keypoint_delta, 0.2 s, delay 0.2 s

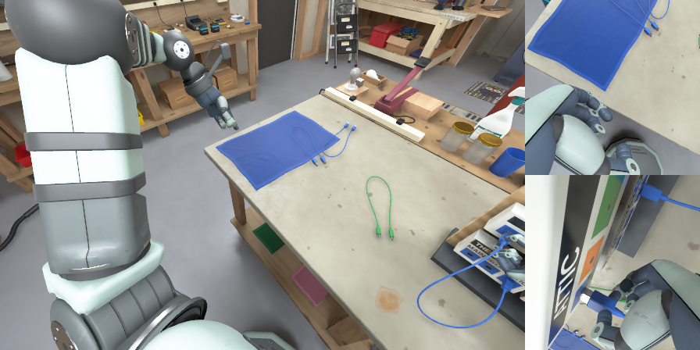R 551 481 224, -17 5 98, 0 100 -5, 3, tips 14 27 91, 15 48 92, 5 38 53, -8 36 47. L -63 332 441, 57 57 -59, 1 -72 -69, 19, tips 14 -17 90, 14 -62 91, 5 -36 63, -8 -34 56. Base. Head 32 49. Camera 684, 0 75 66, 100 0 0

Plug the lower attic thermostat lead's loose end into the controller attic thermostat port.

R501502502498502500498493501t502518490i504484489m500500500r500500500 L500500500500497497500503503t500500500i500500500m500500500r500500500 B500500500 E499500
